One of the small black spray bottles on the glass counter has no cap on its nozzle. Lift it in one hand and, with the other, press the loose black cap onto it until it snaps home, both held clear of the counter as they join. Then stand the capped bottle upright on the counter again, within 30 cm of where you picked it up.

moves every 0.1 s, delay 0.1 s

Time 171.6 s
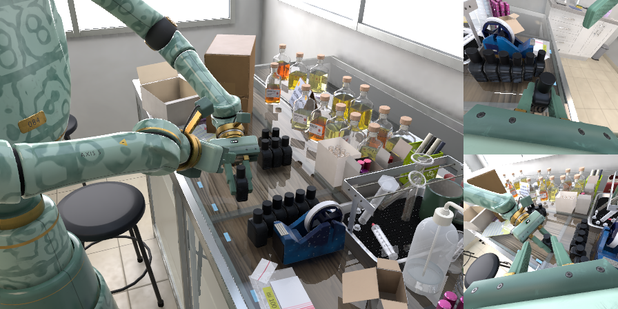C531 R496606423545550574585501447040e412562346 L508634429517550415402499480026e454570522

L504520501
L501513500
L500507500
L499503500
hold
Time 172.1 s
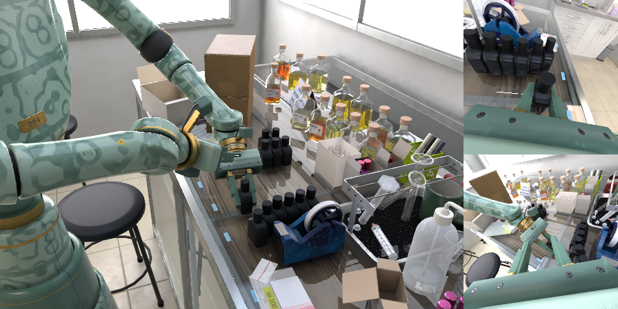C531 R495606423545550574585502448040e412562344 L510642429520549415403500477026e452576515

hold
hold
L499501500500500500528
hold
L500500500
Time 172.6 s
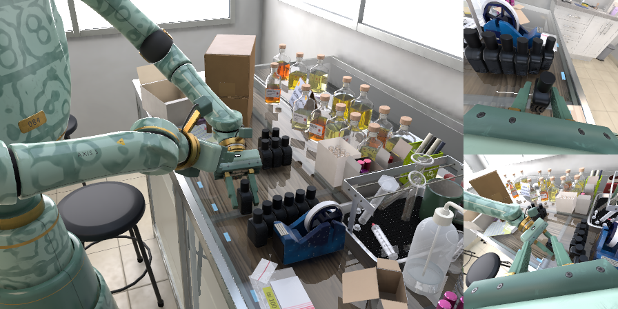C531 R495606423545550574585502448040e412562344 L510643429520550416403500477052e452576515

hold
L499497502
L498493506
R499499500 L497486513
L496476519e502481530
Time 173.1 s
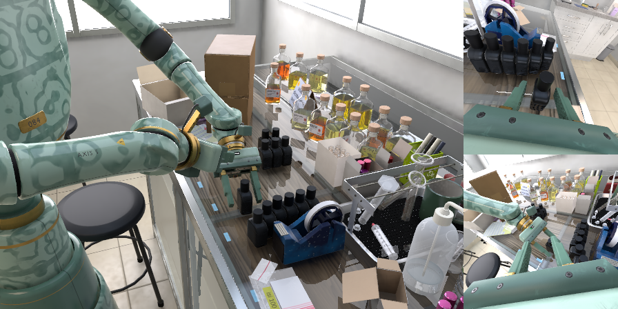C531 R495606423545550574585502448040e412562344 L510641431520550416403500477054e451575517

L495465519e504472535
L496455516e506466535
L497456511499500500500e506468528
L498467507
L499480503
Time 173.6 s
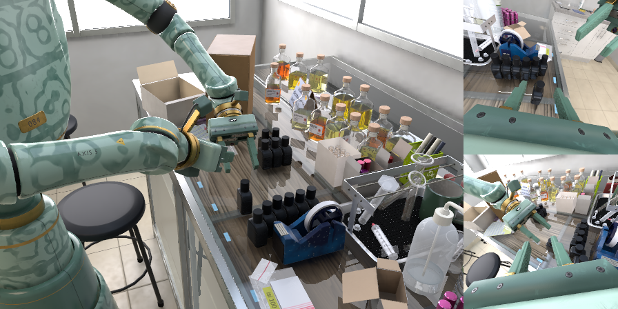C531 R495605423545550574585502448040e412562344 L508621439521550416403500476054e454559534

L499491501
hold
hold
hold
hold
